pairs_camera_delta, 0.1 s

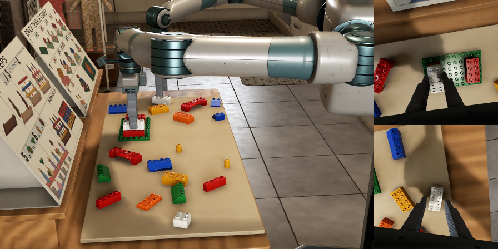R -89 -122 1872, 2 91 41, 26 -40 88, 44. L -163 -7 1616, 1 91 41, -4 -41 91, 30. Base. Camera 711, -2 -91 -41

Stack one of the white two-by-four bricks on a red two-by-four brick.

R: position x=+0 y=+0 z=+0 | L: position x=-2 y=+5 z=+1 rotation rx=+0.1 ry=+0.1 rz=+0.0 grip=-15 | base forward=+0 left=+0 turn_left=+0.0
